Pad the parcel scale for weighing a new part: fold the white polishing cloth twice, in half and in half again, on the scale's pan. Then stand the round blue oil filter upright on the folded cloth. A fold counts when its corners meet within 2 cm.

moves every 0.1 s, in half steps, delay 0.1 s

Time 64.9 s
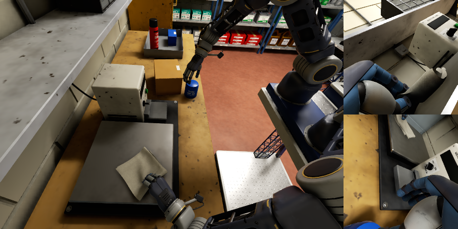C549 R529616412500600500434500425052t513508604i517572605m504573605r490574602e585512393 L488632295442559557542581459000t512470603i518460605m503462605r489461602e578567270

R470478405498502500500t500506500i500488500m500488500r500488500
R470480405498504500500t500503500i500495500m500495500r500495500
R466484406500504502500t500502500i500495500m500495500r500495500
R460492410500504502500t500503500m500497500r500497500
R454502412t500508498i500494499m500496499
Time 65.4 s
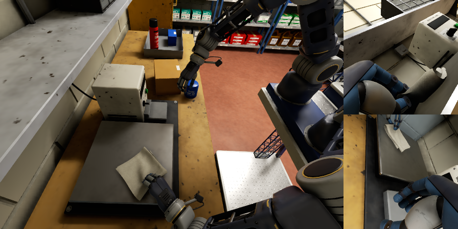C549 R519611386499600499432499427030t513518604i517560605m504561605r490562602e588510381 L488632295442559557542581459000t512470603i518460605m503462605r489461602e578567270

R450510414500504500500t500502500i500499500m500499500
R448516416500504500500
R448516416498504502500e476540451
R448516416500504502500e476544451
R446516418500504502500t500499500e478548455
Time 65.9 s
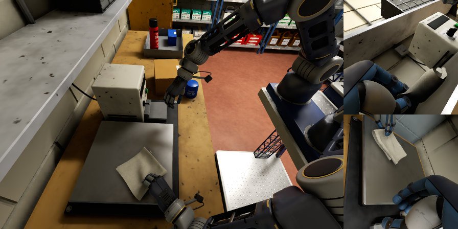C549 R504615362499600499429499429025t513521604i517558605m504559605r490559602e583520368 L488632295442559557542581459000t512470603i518460605m503462605r489461602e578567270

R446516418500504500500e476554459
R448516418500504500500e478556459
R448516416500504502500
R448518418500504502500
R449520426
